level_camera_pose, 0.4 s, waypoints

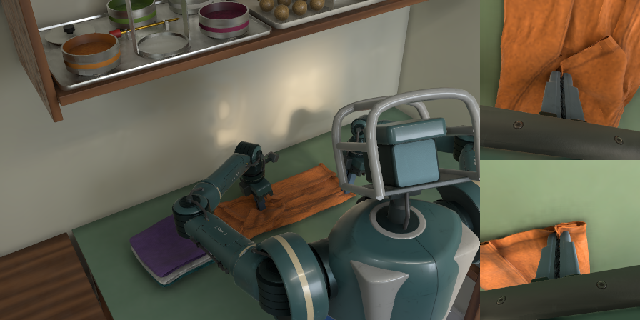R 284 1058 1270, -20 96 -18, 51 -5 -86, 3. L 19 1056 1202, 15 98 10, 50 1 -87, 2. Base. Camera 1075, -2 59 80, 100 4 0
R571764567480596482551495414003 L505764551515598510550501413002 B500500500

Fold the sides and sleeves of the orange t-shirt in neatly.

R571764568479596484551496414005 L504763551514598510552501415005
